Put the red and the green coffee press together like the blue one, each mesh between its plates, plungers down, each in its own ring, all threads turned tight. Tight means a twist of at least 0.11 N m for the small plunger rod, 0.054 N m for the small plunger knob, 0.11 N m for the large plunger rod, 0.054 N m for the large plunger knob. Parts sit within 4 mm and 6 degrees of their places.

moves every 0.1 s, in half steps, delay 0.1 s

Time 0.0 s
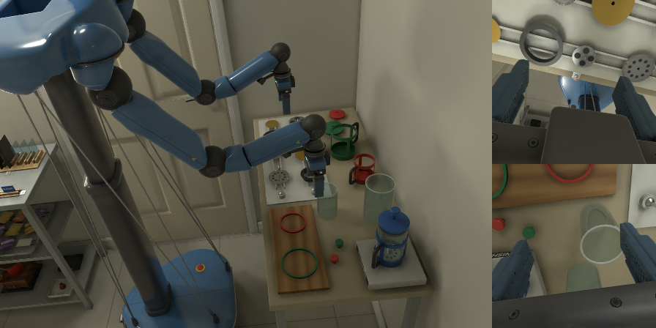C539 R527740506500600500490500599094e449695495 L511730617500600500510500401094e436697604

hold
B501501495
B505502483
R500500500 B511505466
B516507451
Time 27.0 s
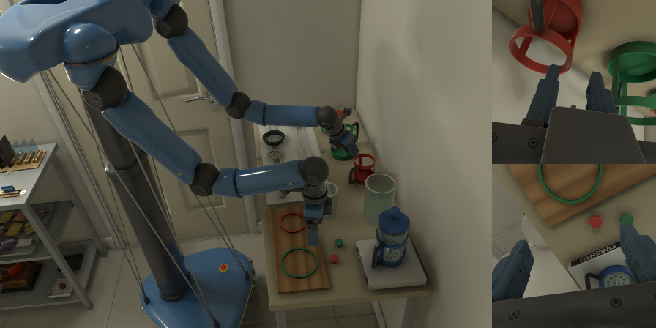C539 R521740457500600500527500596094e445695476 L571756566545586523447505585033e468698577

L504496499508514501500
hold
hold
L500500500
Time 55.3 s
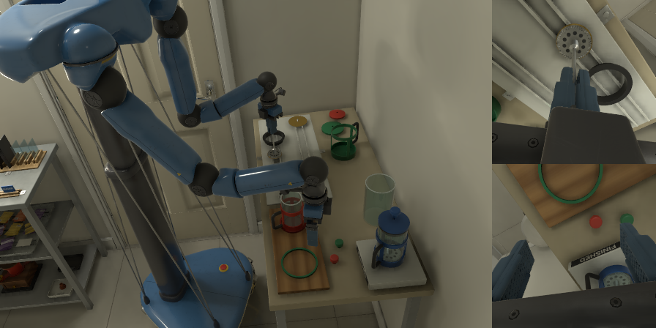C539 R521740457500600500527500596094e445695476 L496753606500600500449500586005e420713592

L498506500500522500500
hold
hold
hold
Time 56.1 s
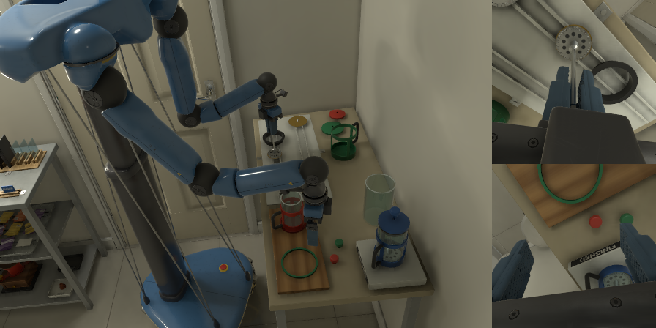C539 R521740457500600500527500596094e445695476 L496753606500600500427500569013e419713591

L500500500500382500500
L500500500500382500500
L500500500500384500500
L500498500500382500500
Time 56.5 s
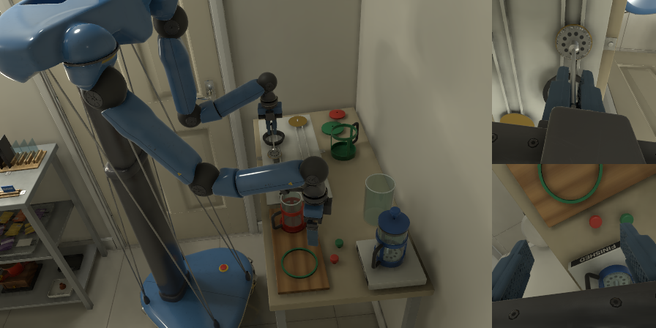C539 R521740457500600500527500596094e445695476 L496754606500600500401500486013e419713591

L500498500500382500500
L500498500500382500500
L500500500500382500500
L500500500500384500500
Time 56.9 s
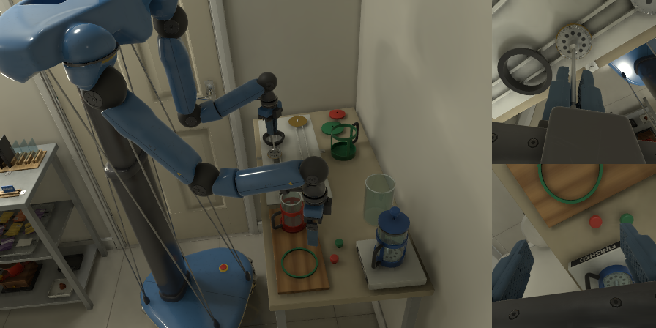C539 R521740457500600500527500596094e445695476 L496753606500600500450500414013e420713592

L500498500500384500500
L500498500500382500500
L500498500500382500500
L498500500500382500500
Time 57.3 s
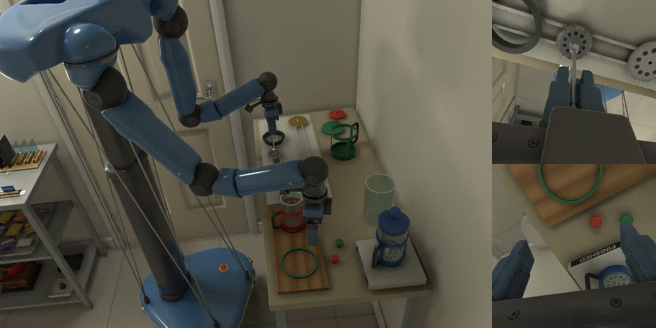C539 R521740457500600500527500596094e445695476 L496753606500600500535500406013e420713592

L498500500500382500500
L500500500500382500500
L500498500500382500500
L500498500500382500500
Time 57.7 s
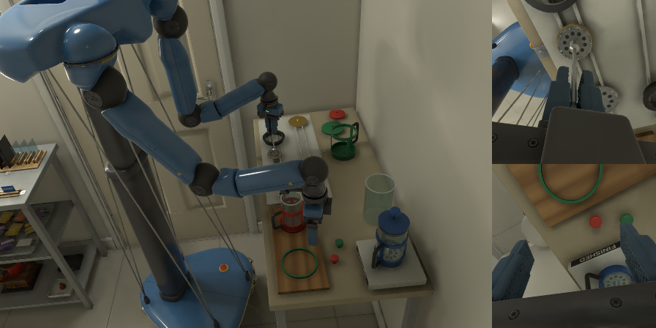C539 R521740457500600500527500596094e445695476 L496753606500600500595500470013e420713592

L500498500500384500500
L498500500500384500500
L498500500500382500500
L500498500500382500500
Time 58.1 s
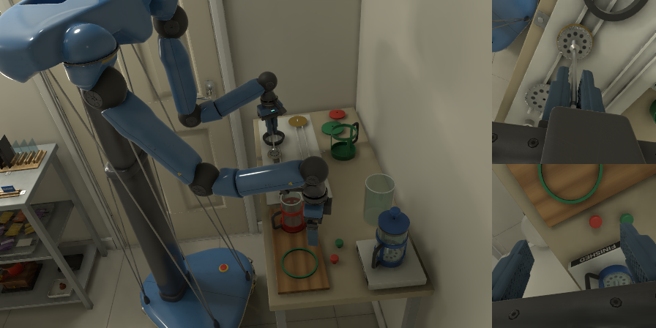C539 R521740457500600500527500596094e445695476 L496753606500600500583500556013e420713592

L500498500500382500500
L500500500502382500500
L500500500502390500487
L500500500500432500500
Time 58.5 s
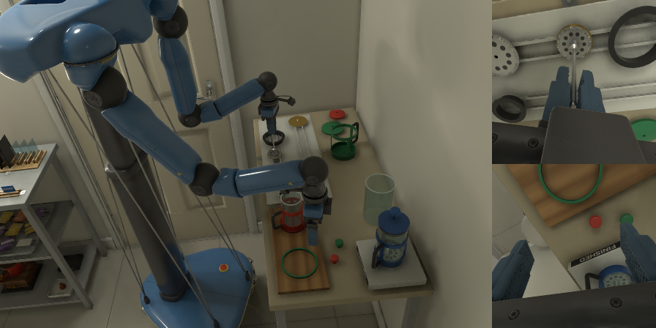C539 R521740457500600500527500596094e445695476 L496753606500600500511500599013e420713592

hold
hold
L500498500500500500500
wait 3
L498502500500550500500
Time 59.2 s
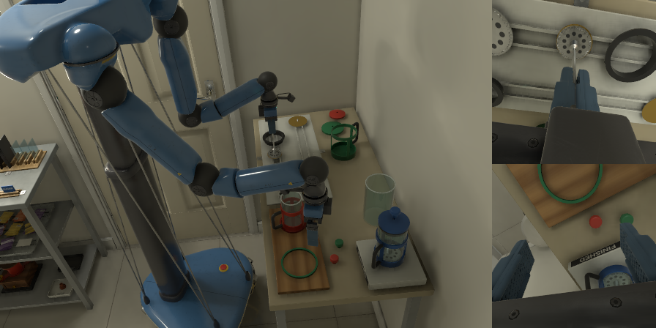C539 R521740457500600500527500596094e445695476 L496753606500600500500500600005e420713592

L498506500500600500500
L498504500500616500500
L500506500500618500500
L500506500500618500500
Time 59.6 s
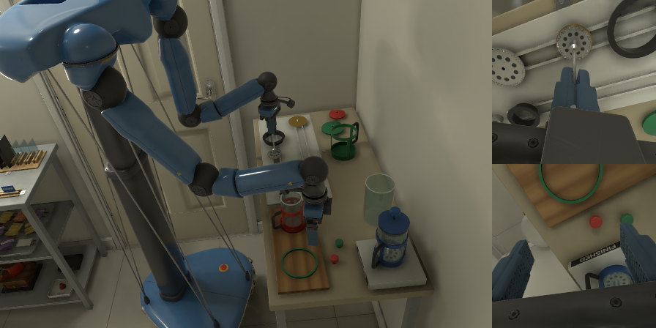C539 R521740457500600500527500596094e445695476 L496753606500600500565500576005e420713592

L500506500500618500500
L498506500500618500500
L498506500500618500500
L498506500500618502500
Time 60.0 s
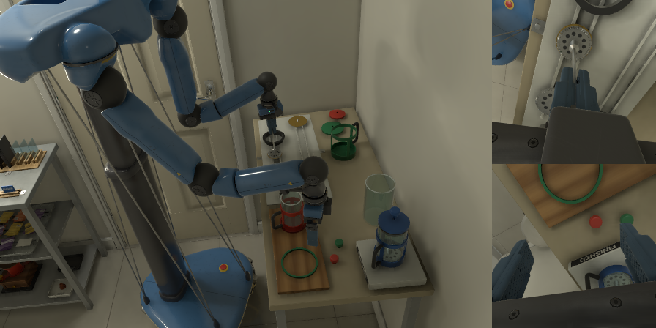C539 R521740457500600500527500596094e445695476 L496753606501600500600499496005e419713591

L500506500500618502500
L498506500500618502500
L498506500500618500500
L498506500500618500500
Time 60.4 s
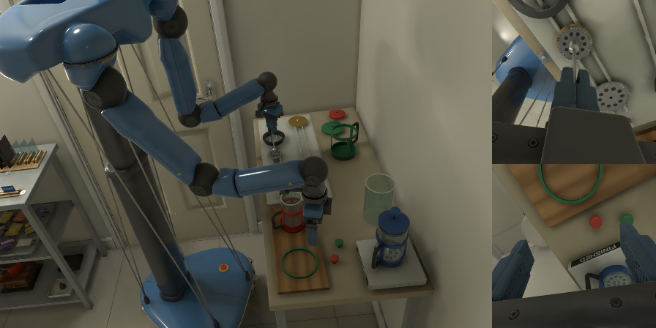C539 R521740457500600500527500596094e445695476 L496753606501600500560500420005e419713591

L498506500500618502500
L498506500500620502500
L498506500500618502500
L498506500500618502500
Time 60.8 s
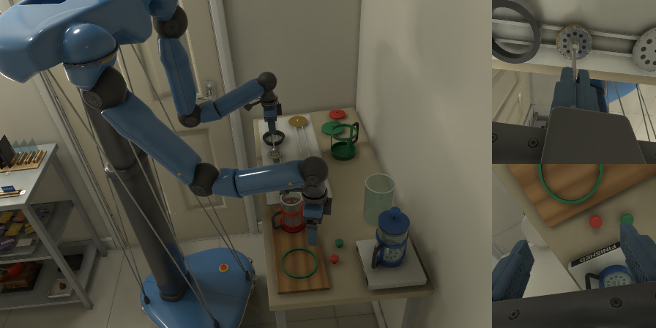C539 R521740457500600500527500596094e445695476 L496753606501600500474500403005e420713591

L498506500500618502500
L498506500500618500500
L498506500500618500500
L498506500500618500500
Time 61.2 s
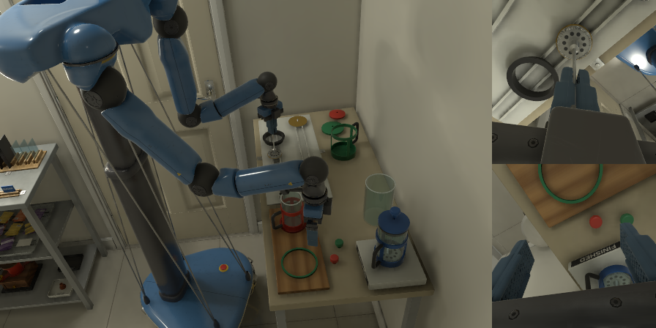C539 R521740457500600500527500596094e445695476 L496753606501600500409500460005e420713591

L498506500500618502500
L498506500500620502500
L498506500500620500500
L498506500500618500500
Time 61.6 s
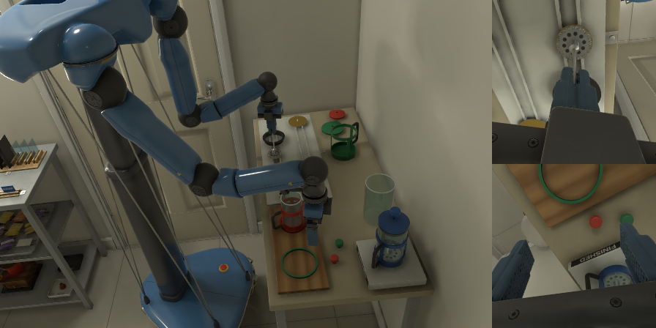C539 R521740457500600500527500596094e445695476 L496753606500600500412500547005e420713592

L498506500500610500510
L500504500500568500508
L500504500500524500500
hold
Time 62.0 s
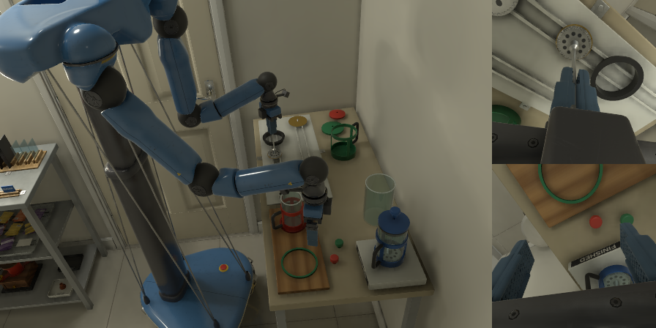C539 R521740457500600500527500596094e445695476 L496753606500600500456500590005e420713592

hold
hold
L498500500500492500500
L498500500500450500500
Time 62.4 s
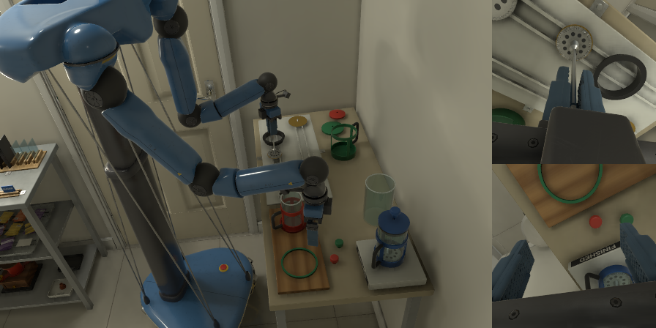C539 R521740457500600500527500596094e445695476 L496754606500600500456500590013e419713591

L500500500500406500500
L500500500500386500500
L500498500500382500500
L500498500500382500500
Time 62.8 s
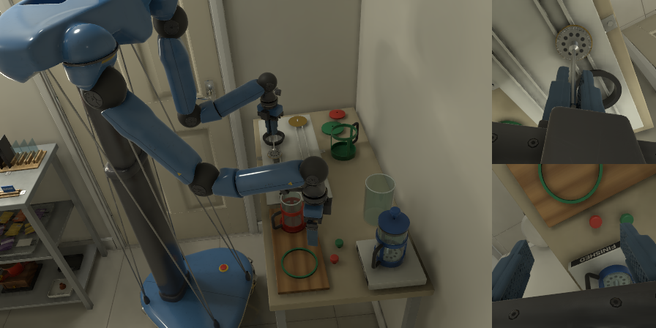C539 R521740457500600500527500596094e445695476 L496754606500600500409500541013e419713591

L500498500500384500500
L500500500500384500500
L500500500500382500500
L500498500500382500500
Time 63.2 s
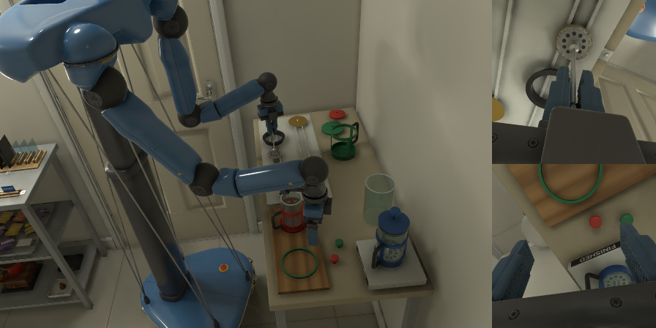C539 R521740457500600500527500596094e445695476 L496754606500600500411500454013e419713591

L500498500500384500500
L500500500500382500500
L498500500500382500500
L498498500500382500500
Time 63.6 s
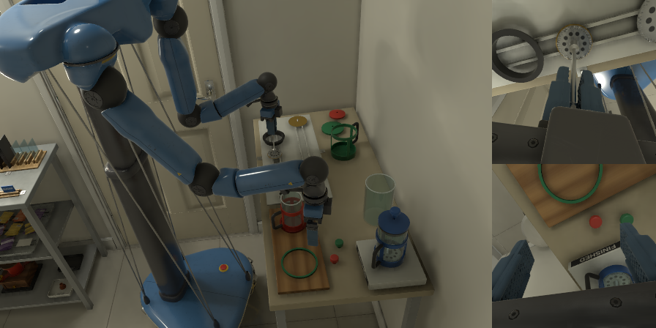C539 R521740457500600500527500596094e445695476 L496754606500600500481500402013e419713591

L500498500500382500500
L500498500500384500500
L500500500500384500500
L500500500500382500500
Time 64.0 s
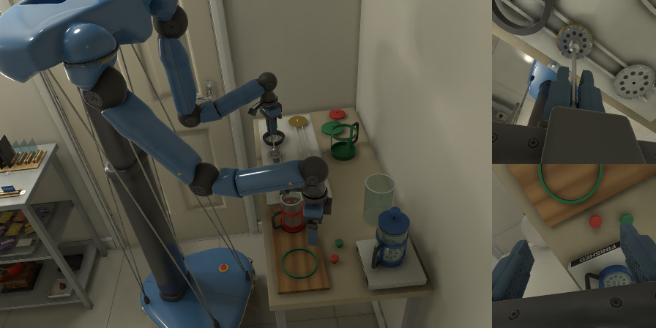C539 R521740457500600500527500596094e445695476 L496753606500600500564500423013e420713592

L500498500500382500500
L500498500500382500500
L500500500500382498500
L498500500500382498500
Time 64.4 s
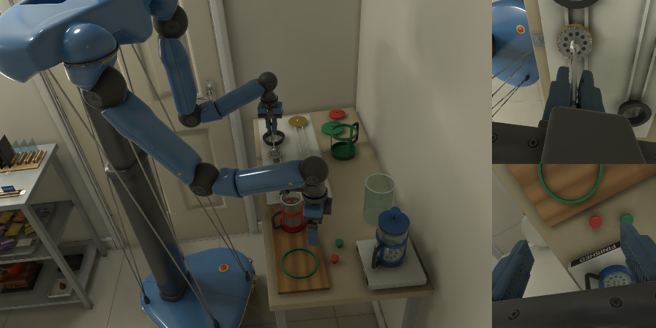C539 R521740457500600500527500596094e445695476 L496753606500600500600500503013e420713592

L498498500500382500500
L500498500500384500500
L500500500500384500500
L500500500500382500500
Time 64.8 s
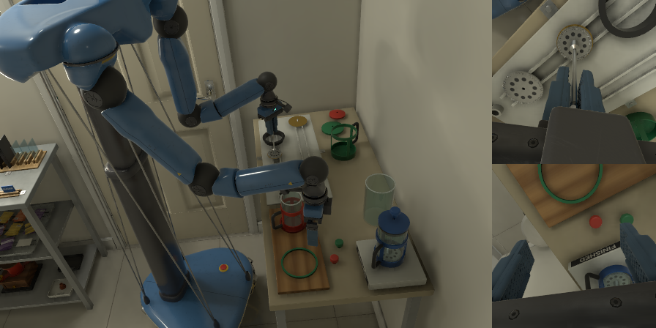C539 R521740457500600500527500596094e445695476 L496753606500600500560500580013e420713592

L500498500500390500487
L500498500500432500500
hold
L500500500500496500500
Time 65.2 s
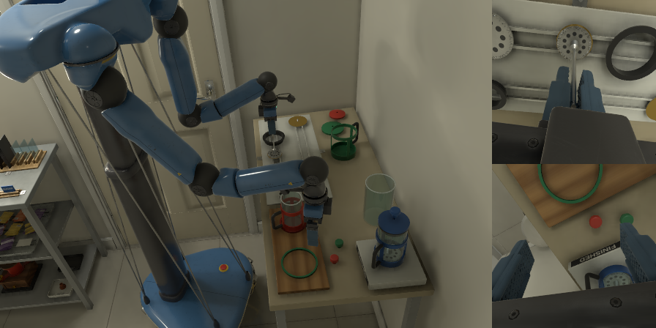C539 R521740457500600500527500596094e445695476 L496753606500600500501500600009e420713592

hold
hold
hold
hold
L498504500500550500500
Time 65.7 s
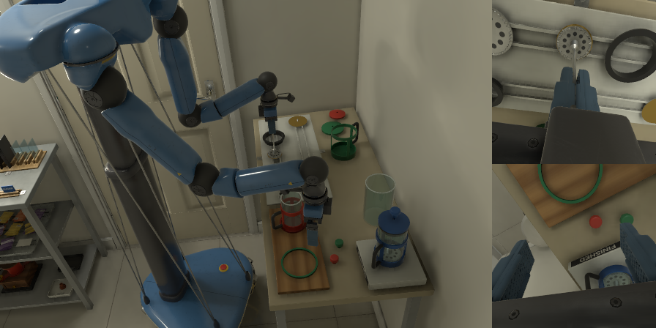C539 R521740457500600500527500596094e445695476 L496753606500600500500500600005e420713592

L498506500500600500500
L500506500500618500500
L500506500500620500500
L500506500500618500500
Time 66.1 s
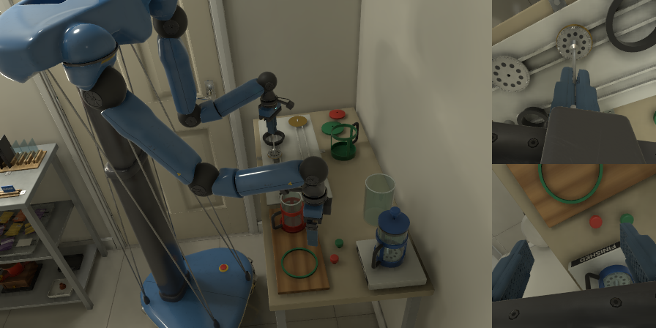C539 R521740457500600500527500596094e445695476 L496753606500600500565500576005e420713592

L498506500500618500500
L498506500500618500500
L498506500500620500500
L500506500500620502500
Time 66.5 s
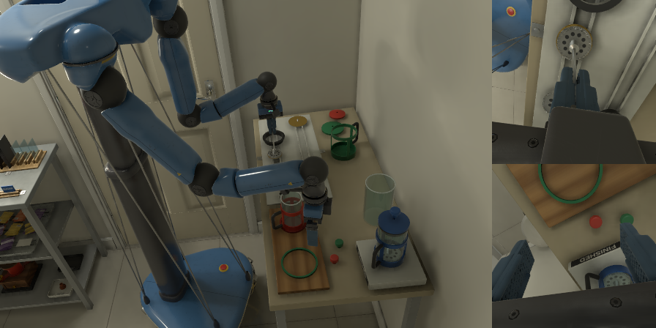C539 R521740457500600500527500596094e445695476 L496753606501600500599499485005e419713591

L500506500500618502500
L498506500500618502500
L498506498500620500500
L498506498500620500500
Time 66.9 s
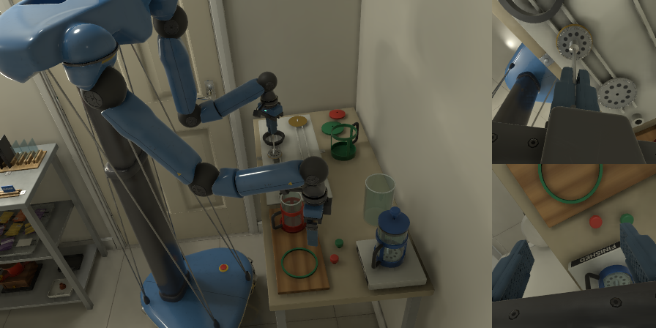C539 R521740457500600500527500596094e445695476 L496753606501600500550500414005e420713591

L498506500500618502500
L498506500500618502500
L498506500500618502500
L498506500500620502500
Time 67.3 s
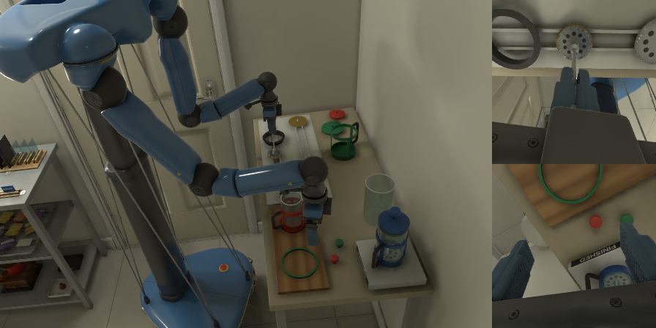C539 R521740457500600500527500596094e445695476 L496753606501600500464500407005e420713592

L498506500500620502500
L496506501500618500500
L496506501500618500500
L498506500500620502500
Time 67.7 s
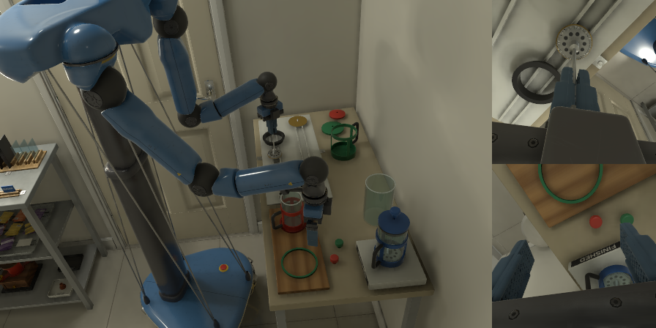C539 R521740457500600500527500596094e445695476 L496753606501600500405501470005e419713591

L498506502500620502500
L498506502500618500500
L498506500500618500500
L498506500500618500500
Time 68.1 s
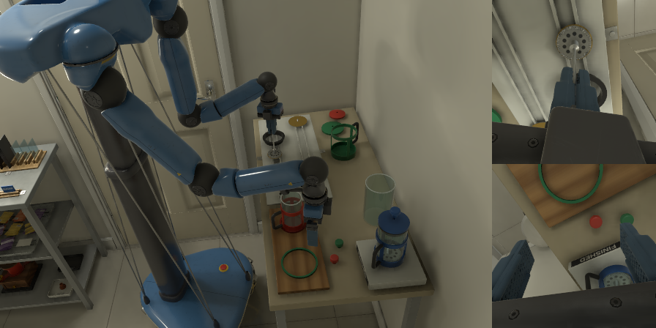C539 R521740457500600500527500596094e445695476 L496753606500600500417500556005e420713592

L498506502500612500510
L500506502500570500508
L500506500500524500500
hold
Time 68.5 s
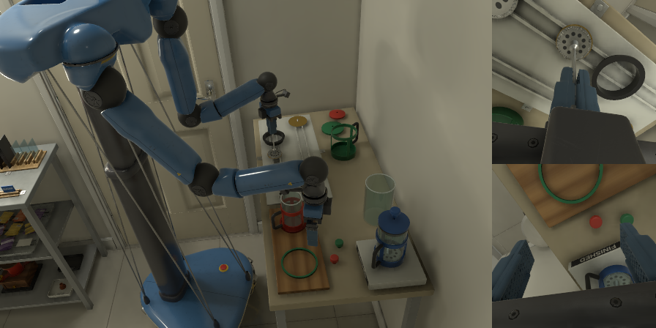C539 R521740457500600500527500596094e445695476 L496753606500600500457500590006e420713592

hold
hold
L498500500500492500500
L498500500500450500500
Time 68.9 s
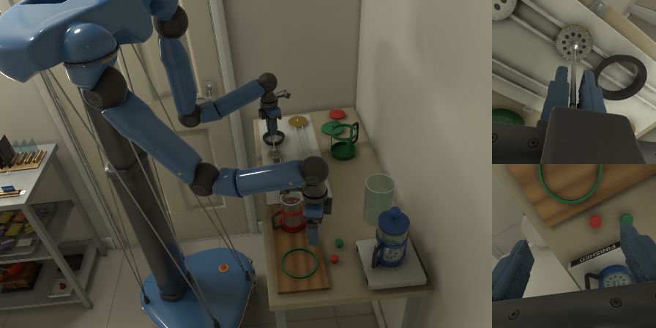C539 R521740457500600500527500596094e445695476 L496754606500600500455500589013e419713591

L500498500500406500500
L500498500500388500500
L500498500500384500500
L500500500500382500500
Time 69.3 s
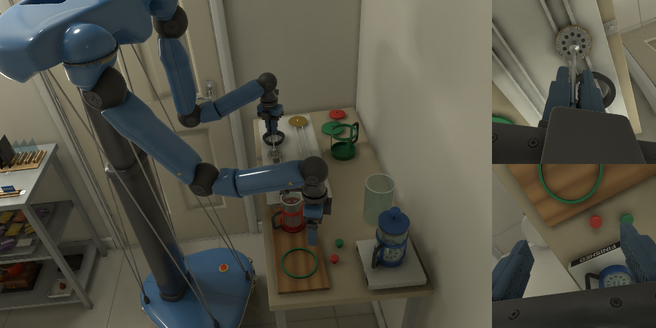C539 R521740457500600500527500596094e445695476 L496754606500600500405500531013e419713591

L500500500500382500500
L500500500500382500500
L500498500500382500500
L498498500500382500500
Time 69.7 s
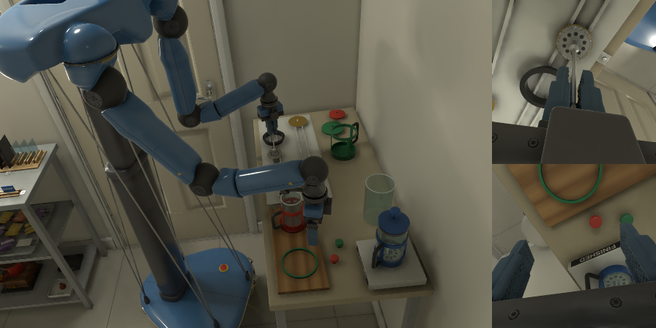C539 R521740457500600500527500596094e445695476 L496754606500600500417500444013e419713591

L500498500500382500500
L500500500500382500500
L500500500500384500500
L500500500500384500500
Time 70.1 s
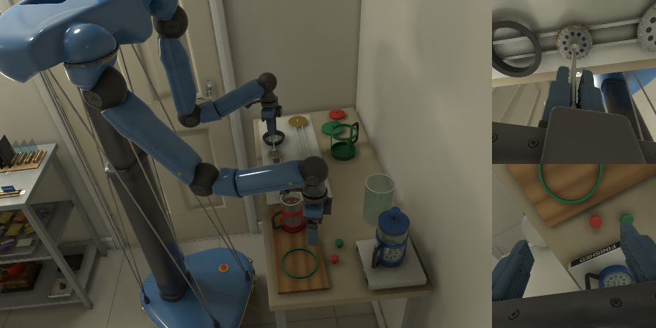C539 R521740457500600500527500596094e445695476 L496754606500600500492500400013e419713591

L500498500500382500500
L498498500500382500500
L500498500500382500500
L500500500500382500500
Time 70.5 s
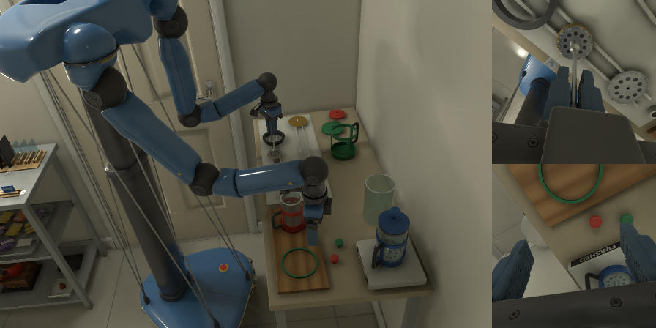C539 R521740457500600500527500596094e445695476 L496753606500600500573500431013e420713592

L500500500500382498500
L498500500500384498500
L498498500500384500500
L500498500500382500500
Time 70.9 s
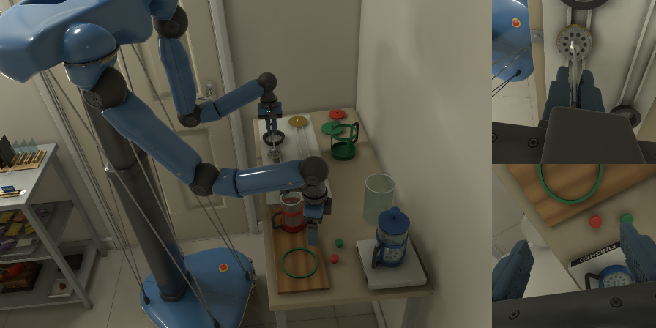C539 R521740457500600500527500596094e445695476 L496753606500600500599500514013e419713591

L502498500500382500500
L500500500500384500500
L500500500500384500500
L498498500500382500500
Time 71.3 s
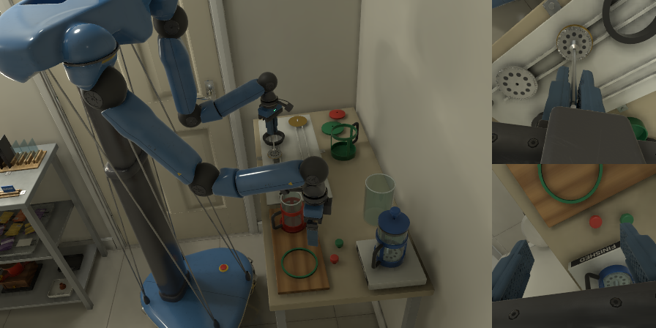C539 R521740457500600500527500596094e445695476 L496753606500600500551500586013e420713592

L500498500500390498487
L500500500500432498500
L500500500500478500500
hold
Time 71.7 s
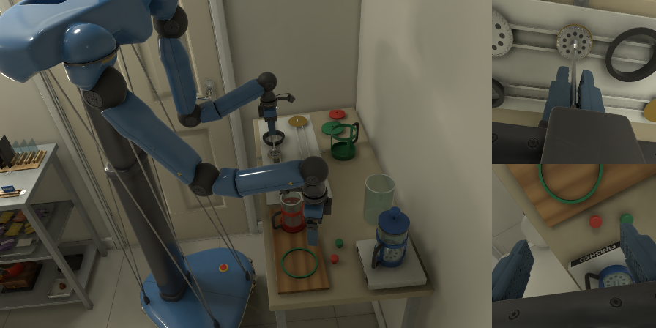C539 R521740457500600500527500596094e445695476 L496753606500600500501500600007e420713591

L500500500500500500500
hold
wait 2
L500502500500550500500
L500506500500600500500
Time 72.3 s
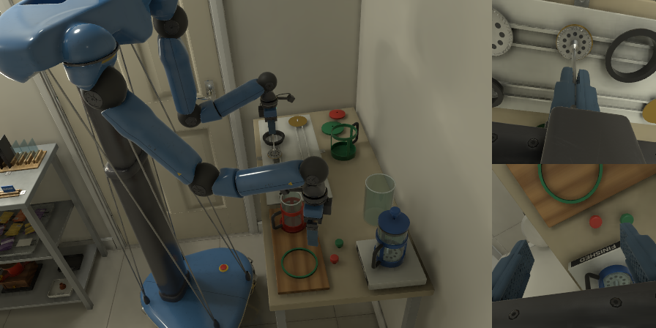C539 R521740457500600500527500596094e445695476 L496753606500600500506500600005e420713592

L500506500500616500500
L500506500500618500500
L500506500500618500500
L498506500500618500500
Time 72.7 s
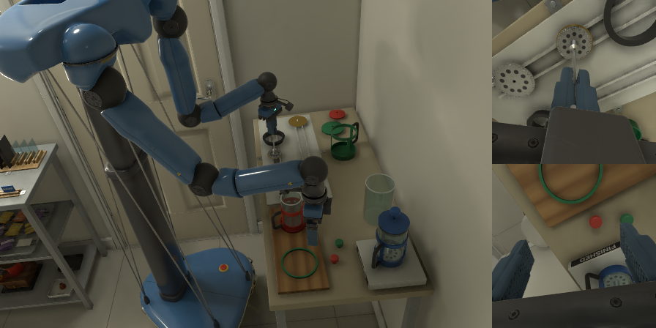C539 R521740457500600500527500596094e445695476 L496753606500600500580500560005e420713592

L498506500500620500500
L498506500500620500500
L498506500500618502500
L498506500500618502500
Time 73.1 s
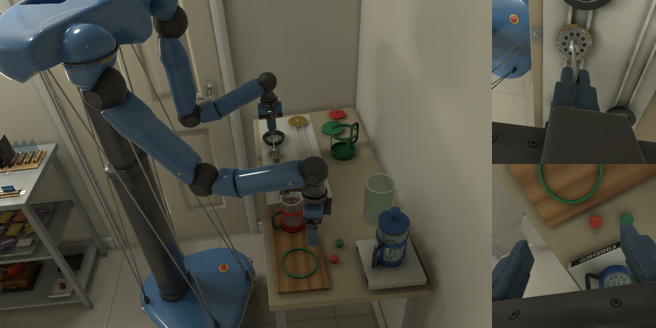C539 R521740457500600500527500596094e445695476 L496753606501600500597499474005e420713591

L498506500500620502500
L498506500500620500500
L498506500500618500500
L498506500500618502500
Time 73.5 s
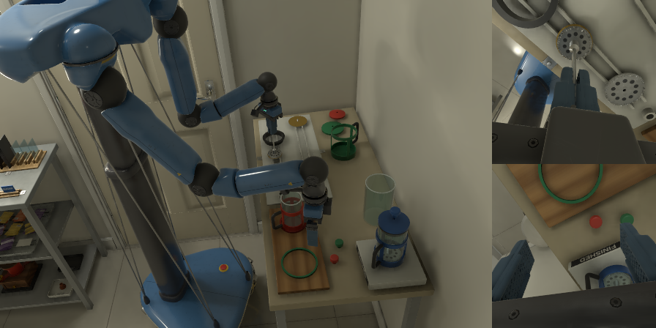C539 R521740457500600500527500596094e445695476 L496753606501600500540500408005e419713591

L498506500500618502500
L498506500500620502500
L498506500500620500500
L498506500500618500500
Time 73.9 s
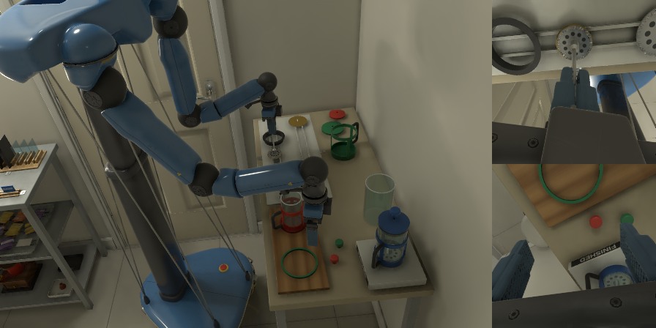C539 R521740457500600500527500596094e445695476 L496753606500600500453500412005e420713591

L498506500500618500500
L498506502500618500500
L498506502500620502500
L498506502500618502500
